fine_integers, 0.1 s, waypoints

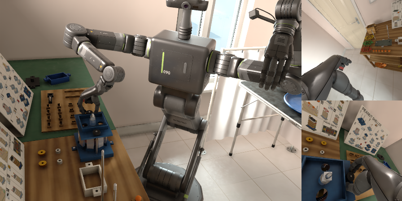R 403 -273 133, 0 0 -100, 23 -97 0, 35, tips 15 21 124, 23 71 125, 6 72 125, -10 40 64, -22 39 57. L 420 397 477, 0 0 -100, -100 0 0, 96, tips 15 12 123, 21 -106 124, 4 -106 125, -13 -107 122, -28 -104 102. Base. Camera 1345 381 816, -82 -32 -47, -40 91 8
40301,-27325,13268,31182,3563,-73,3529,1497,2127,12423,2316,7137,12509,641,7175,12544,-963,4012,6401,-2163,3931,5697,42029,39655,47704,22222,-22206,-20,9600,1501,1200,12308,2110,-10566,12424,398,-10619,12530,-1255,-10691,12154,-2814,-10436,10223,0,0,0

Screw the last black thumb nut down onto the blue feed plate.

40302,-27365,13294,29043,11866,-91,3630,1501,2079,12439,2301,7161,12506,645,7167,12548,-963,4012,6601,-2157,3927,5862,42018,39651,47707,22208,-22198,13,9600,1501,1200,12308,2110,-10566,12424,398,-10619,12530,-1254,-10691,12154,-2814,-10436,10223,-7,-1,-3
